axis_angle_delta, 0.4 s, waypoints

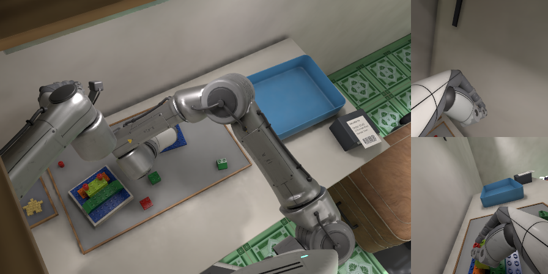R 658 -124 94, 78 -22 -59, -27 -96 0, 3, tips 16 36 134, 17 62 135, 7 48 68, -11 47 60. L 697 84 378, 63 -53 -57, -64 -77 0, 0, tips 17 -43 133, 19 -56 136, 7 -47 74, -11 -45 66. Camera 160 162 1065, 33 -35 -88, -56 -82 12

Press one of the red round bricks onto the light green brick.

right position: 1.0 0.8 -0.5; rotation: 0.22 -0.48 0.85 1.2; gripper: 0.0; thumb: 0.0 1.8 -0.6; index: 0.3 -1.8 -0.7; middle: 0.0 0.0 0.0; ring: 0.0 0.0 0.0
left position: 0.0 0.0 0.0; rotation: 0.96 -0.13 -0.24 0.1; thumb: 0.1 -0.3 -0.1; index: 0.0 0.4 -0.1; middle: 0.0 0.0 0.0; ring: 0.0 0.1 0.1
